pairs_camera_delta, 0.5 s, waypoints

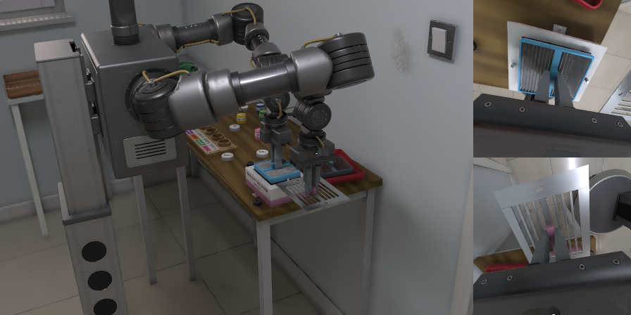R 198 77 1457, 5 90 43, -91 22 -36, 11. L 118 16 1625, 5 90 43, 41 37 -83, 10. Base. Camera 1592, -5 -90 -43

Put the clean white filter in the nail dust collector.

R: position x=+0 y=+0 z=+0 grip=-3 | L: position x=+0 y=+6 z=+3 rotation rx=+0.1 ry=+0.5 rz=+0.3 grip=-3 | base forward=+0 left=+0 turn_left=+0.0
